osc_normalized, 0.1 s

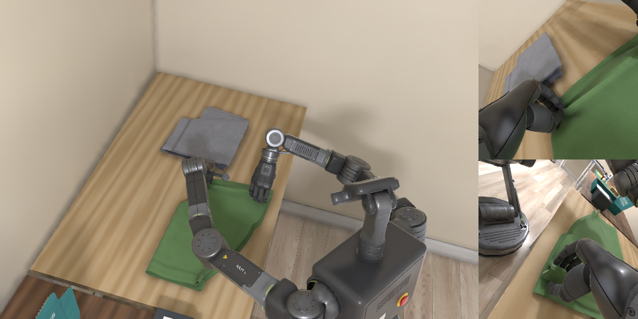R 534 -109 20, -1 -1 -100, -56 83 0, 33, tips 15 23 124, 21 71 125, 4 71 125, -12 72 122, -27 74 109. L 703 29 18, 1 -1 -100, -56 83 -1, 0, tips 16 -47 121, 22 -58 126, 4 -54 124, -13 -50 122, -28 -52 109. Base. Camera -199 788 1424, 48 -49 -73, -64 -76 9

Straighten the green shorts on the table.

[0.002, -0.006, -0.002, 0.000, 0.000, 0.000, 0.11, 0.000, -0.009, 0.000, 0.000, 0.011, 0.000, 0.000, 0.008, 0.000, 0.000, 0.007, 0.000, 0.000, 0.007, 0.000, 0.000, 0.000, 0.000, 0.000, 0.000, 0.000, 0.99, 0.000, 0.000, 0.000, 0.000, 0.000, 0.000, 0.000, 0.000, 0.000, 0.000, 0.000, 0.000, 0.000, 0.000, 0.000, 0.000, 0.000, 0.000]
